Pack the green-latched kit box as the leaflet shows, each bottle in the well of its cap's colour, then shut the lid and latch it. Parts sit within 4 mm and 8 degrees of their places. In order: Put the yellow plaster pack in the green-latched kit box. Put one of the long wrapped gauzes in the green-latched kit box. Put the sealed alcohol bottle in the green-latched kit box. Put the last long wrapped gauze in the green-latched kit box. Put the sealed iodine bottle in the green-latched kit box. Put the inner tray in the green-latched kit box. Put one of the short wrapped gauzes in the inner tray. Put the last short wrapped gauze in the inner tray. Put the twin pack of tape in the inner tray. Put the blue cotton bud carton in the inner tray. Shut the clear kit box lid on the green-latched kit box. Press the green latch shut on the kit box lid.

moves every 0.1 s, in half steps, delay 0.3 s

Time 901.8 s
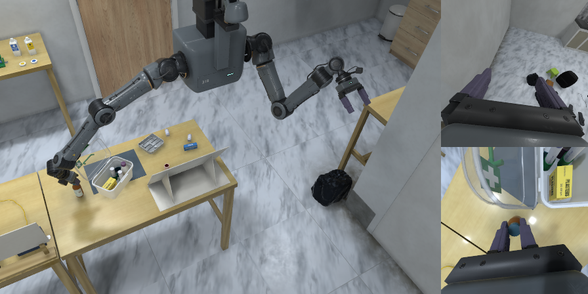C548 R328882536509595531596500471024e378769550 L662764554546550427415500447094e590811604

R576422508496468502500e456414584 Le500500500
R579434522498464502500e468426578
R580444540500460502500e476438579
R581456560500458500500
R572468582504454500500
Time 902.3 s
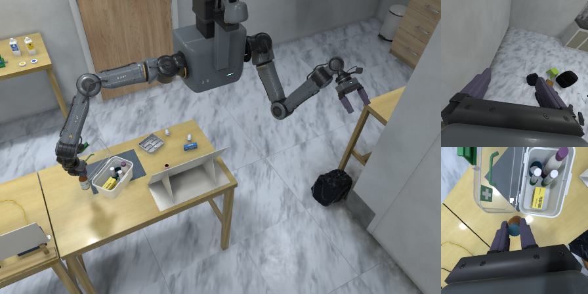C548 R345860536499596529600503496024e367745568 L662764554546550427415500447094e589811604

R561476593506452500500
R553492599506454498500
R545508600508458496500
R536524584506466498500e501490520
R525536559502476498500
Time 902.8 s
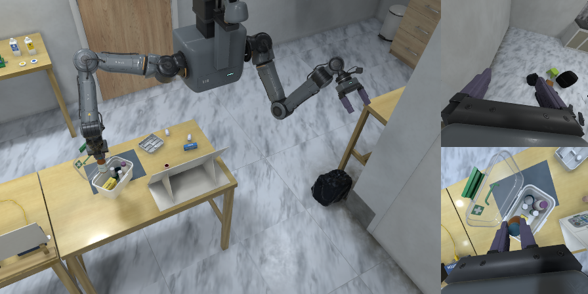C548 R364852558485595528592503539024e364731586 L662764554546550427415500447094e589811604

R514538537502484498500
R507534520502490500500
R502522508
hold
hold
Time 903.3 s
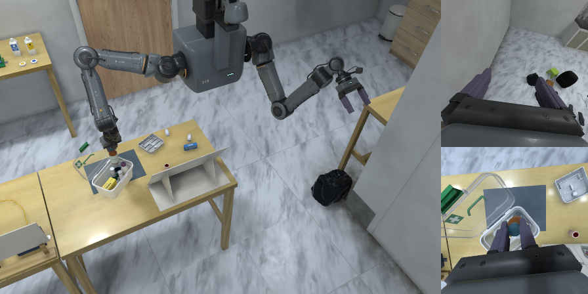C548 R370861574480594527581500558024e364731586 L662764554546550427415500447094e590811604

R500498500
hold
hold
R500516500
R500534500
R502550498
